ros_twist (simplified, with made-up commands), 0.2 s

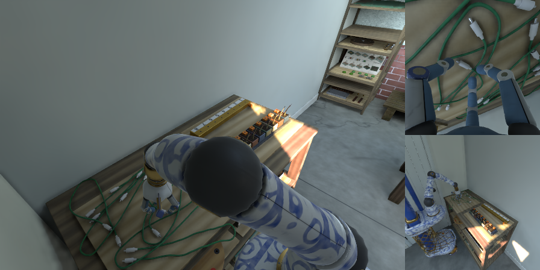R 514 136 899, 16 8 -98, 87 45 19, 38, tips 0 -47 146, 15 9 147, -15 8 147. Base. Camera 97 315 1537, 56 -54 -63, -71 -70 -3

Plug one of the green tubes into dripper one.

twist: {linear: {x: 0.062, y: -0.038, z: -0.006}, angular: {x: -0.08, y: 0.23, z: 0.00}}
gripper: {position: 0.039}
thumb: {thumb_x: 0.000, thumb_y: 0.000, thumb_z: 0.000}
index: {index_x: 0.000, index_y: 0.000, index_z: 0.000}
middle: {middle_x: 0.000, middle_y: 0.000, middle_z: 0.000}
cmd_vel: {linear: {x: 0.000, y: 0.000}, angular: {z: 0.00}}
